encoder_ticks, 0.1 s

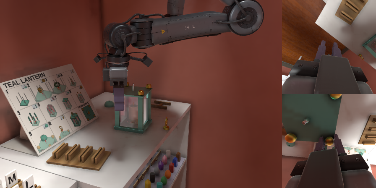R joints 2 9 -34 91 -71 -81 -82, 295 -60 186, 0 0 -100, -11 99 0, 32. L joints -38 -5 4 125 27 -87 -21, 201 290 243, 0 0 -100, 22 -98 0, 24. Torso joints 786. Base. Camera 14 1056 522, 15 -94 -30, -99 -16 0
2066,2155,1666,3083,1245,1129,1115,32,1617,1990,2093,3472,2359,1062,1811,24,786,0,0,2048

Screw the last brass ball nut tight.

2070,2157,1662,3082,1237,1132,900,14,1616,1990,2093,3472,2359,1062,1811,24,786,0,0,2048
